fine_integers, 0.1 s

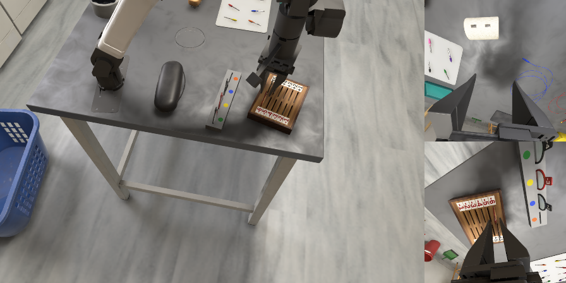R 460 -365 63, 0 0 -100, -91 42 0, 18. L 400 291 111, -1 -7 -100, -3 100 -7, 75. Camera 320 -828 620, 2 49 -87, 100 1 3
46048,-36530,6276,16905,-26438,17,1800,40011,29137,11142,526,-31319,1092,7500

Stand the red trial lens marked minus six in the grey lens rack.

46095,-36531,6015,16889,-26455,23,1801,40010,29134,11142,525,-31320,1092,7500
